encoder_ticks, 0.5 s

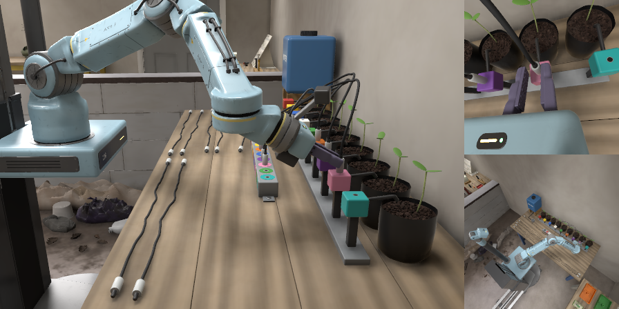R joints 22 63 -37 75 -45 -65 -97, 705 -411 125, 88 0 -48, -1 -100 0, 19. Torso joints 495. Base. Camera 529 -1087 359, 0 95 -31, 100 0 -1
2297,2769,1632,2902,1538,1305,944,19,495,0,0,2048

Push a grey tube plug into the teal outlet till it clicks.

2134,2618,1501,3142,1342,1471,1082,19,495,0,0,2048
